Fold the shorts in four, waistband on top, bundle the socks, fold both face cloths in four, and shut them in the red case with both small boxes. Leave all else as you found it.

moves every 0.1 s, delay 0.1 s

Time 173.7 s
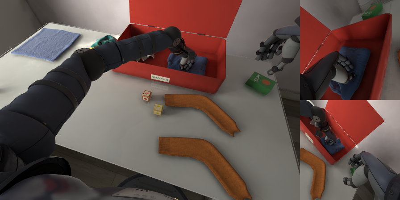C555 R584569327500600500499500600046t515517624i521577625m504577625r488578622l472580609e634538241 L543623379500600500416500446012t515467625i521440626m504440626r487439622l472437609e453571326 E515555

L497501492
L498500494
L499500495
L499500496
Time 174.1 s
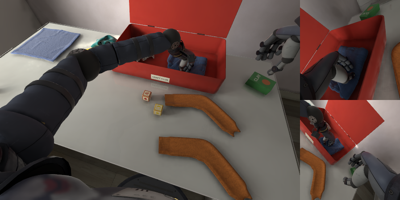C555 R584569327500600500499500600046t515517624i521577625m504577625r488578622l472580609e634538241 L542623375500600500416500446012t515467624i521440626m504440626r487439622l472437609e450571326 E515555

Lt501500500
hold
hold
L500499499499500500500
L500499498498500501500
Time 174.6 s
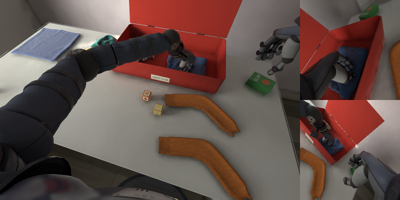C555 R584569327500600500499500600046t515517624i521577625m504577625r488578622l472580609e634538241 L542623374500600500416500446011t515466624i521440626m504440626r487439622l472437609e449571326 E515555

L499500498496500501500
L499500497494500502500
L499500496493500502500i499499499e506495501
L499500495492500502500
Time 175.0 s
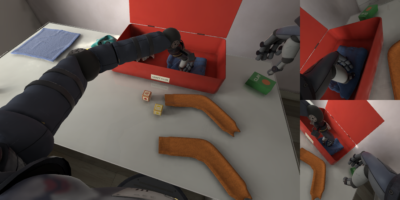C555 R584569327500600501499499600046t515517624i521577625m504577625r488578622l472580609e634538241 L541623373498600494416495446011t515466624i521440626m504440626r487439622l472437609e451571326 E515555

L498501495491500503500
L498500495491500503500
L499500496492500503500
L499500496494501502500
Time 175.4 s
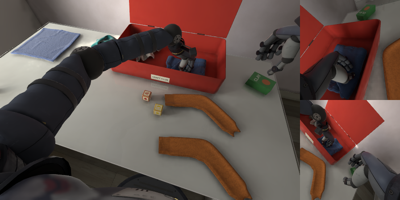C555 R584569327500600501499499600046t515517624i521577625m504577625r488578622l472580609e634538241 L540623371495598482416486447012t515466624i520439625m504440626r487440622l472437609e454569326 E515555

L499499497495500501500i501501501
L499500498496500501500
L500500499
Li500501500
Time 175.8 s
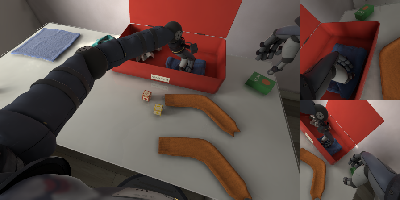C555 R584569327500600501499499600046t515517624i521577625m504577625r488578622l472580609e634538241 L540623369492596474416480449012t515466624i521439626m504440626r487440622l472437609e457569326 E515555

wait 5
L499501500
hold
Li500501499
hold
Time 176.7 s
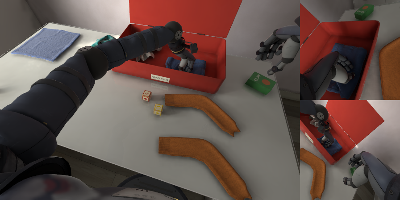C555 R584569327500600501499499600046t515517624i521577625m504577625r488578622l472580609e634538241 L540623369492596474416479449011t515466624i521440625m504440626r487440622l472437609e457569326 E515555

hold
L500496500
L501492501
L501487502
L501484502i500499501
L501480502
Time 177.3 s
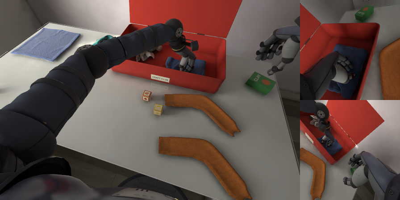C555 R584569327500600500499500600046t515517624i521577625m504577625r488578622l472580609e634538241 L540620370492596474416479449011t515466624i521440625m504440626r487440622l472437609e457568326 E515555

L501476502501499500500t500504500i500495500m500496500r500495500l500496500
L499470501505499499500t500509500i500491500m500491500r500491500l500491500
L496466500509500498500e481482505
L493463500511500497500r500495500
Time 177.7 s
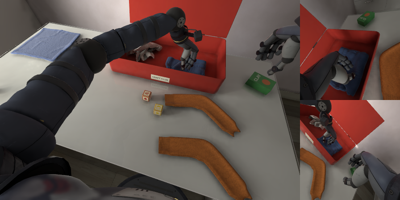C555 R584569327500600500499500600046t515517624i521577625m504577625r488578622l472580609e634538241 L540610371493597477417481448019t515470624i521435625m504436626r487435622l472433609e456563327 E515555

L491464500511500496500
L489468501512500496500
L488471501511500496500t500503500i500498500m500497500r500497500l500497500
L488475500507499498500t500509500i500492500m500492500r500492500l500491500
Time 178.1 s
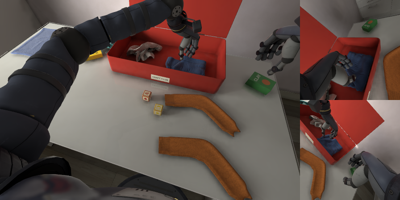C555 R584569327500600501499499600046t515517624i521577625m504577625r488578622l472580609e634538241 L537596371498600494416495446029t515475624i521431626m504431626r487430622l472429609e445557329 E515555

L487478499503497499500t500508500
L485481496500496500500
L482481493500496500500
L479481490500496500500
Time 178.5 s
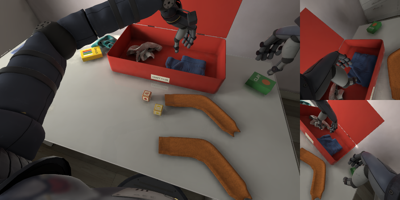C555 R584569327500600500499500600046t515517624i521577625m504577625r488578622l472580609e634538241 L531586371500600500418500443045t515483624i521423626m504423626r487423622l472420609e438553329 E515555

L476483488500496500500e477489497
L474484485499496500500
L472485483499495500500
L470487481500495500500
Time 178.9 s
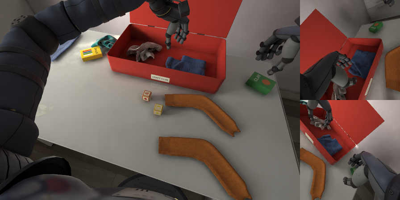C555 R584569327500600500499500600046t515517624i521577625m504577625r488578622l472580609e634538241 L523579367500600501421501439046t515483624i521423626m504423626r487422622l472420609e428549327 E515555

L468488480500496500500
L470491480499497501500
L472494481499497501500
L477496483500497500500
